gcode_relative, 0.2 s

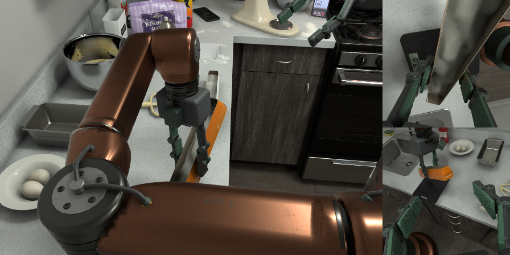R 509 -122 387, 20 80 -57, 98 -18 8, 96. L 503 195 158, -13 -2 -99, -93 -35 13, 47. Camera 53 566 739, 60 -49 -64, -63 -78 1

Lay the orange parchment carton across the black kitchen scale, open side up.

T2 G91 G1 X-11.0 Y3.8 Z-11.8 A6.6 B2.2 C4.5 S43.5
